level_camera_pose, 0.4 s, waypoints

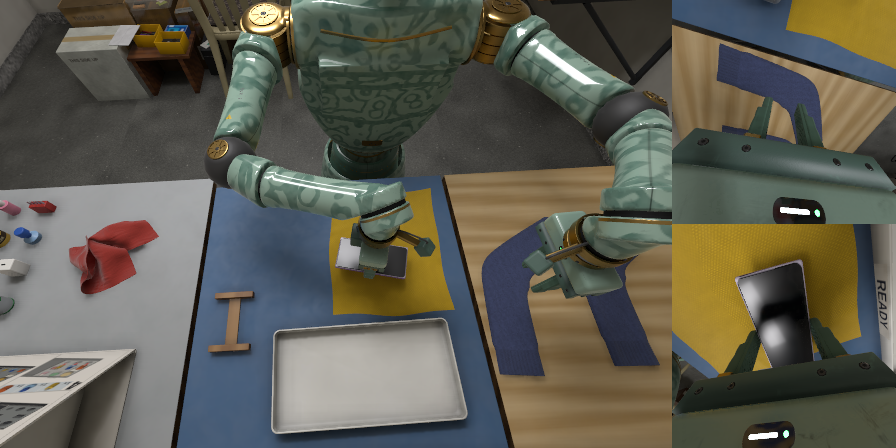R 60 606 233, 0 100 2, -18 2 -98, 70. L 323 503 157, -1 100 0, -9 0 100, 32. Base. Camera 1453, -2 89 45, 100 2 0
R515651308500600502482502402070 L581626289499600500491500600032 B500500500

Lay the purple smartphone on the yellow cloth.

R523657312500600502502502400060 L583627287500600500497500600032
